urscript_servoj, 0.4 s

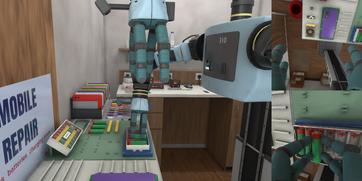R joints 71 46 -93 124 -113 64 -6, 377 -50 49, 11 33 -94, -6 -94 -34, 12, tips 19 -14 130, 19 14 131, -19 15 131, -19 -13 131. L joints 119 62 -93 112 -68 106 -37, 402 250 314, 0 0 -100, 0 -100 0, 112, tips 19 66 131, 19 -66 131, -19 -66 131, -19 66 131. Torso joints 782. Base. Camera 467 617 351, -12 -97 -20, -99 12 1
servoj([1.2375, 0.8083, -1.6166, 2.1662, -1.9727, 1.1112, -0.0993]) # right
rq_move(228) # right
set_thumb([0.019, -0.014, 0.130]) # right
set_index([0.019, 0.014, 0.131]) # right
set_middle([-0.019, 0.015, 0.131]) # right
set_ring([-0.019, -0.013, 0.131]) # right
servoj([2.0848, 1.0837, -1.6194, 1.9601, -1.1865, 1.8495, -0.6460]) # left
rq_move(0) # left
set_thumb([0.019, 0.066, 0.131]) # left
set_index([0.019, -0.066, 0.131]) # left
set_middle([-0.019, -0.066, 0.131]) # left
set_ring([-0.019, 0.066, 0.131]) # left
set_torso([0.782])
set_base([0.000, 0.000, 0.0000])

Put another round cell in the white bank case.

servoj([1.2328, 0.8011, -1.6150, 2.1459, -1.9431, 1.1144, -0.1084]) # right
rq_move(255) # right
set_thumb([0.019, -0.005, 0.126]) # right
set_index([0.019, -0.001, 0.124]) # right
set_middle([-0.019, -0.002, 0.124]) # right
set_ring([-0.019, 0.003, 0.123]) # right
set_base([0.000, 0.000, -0.0001])
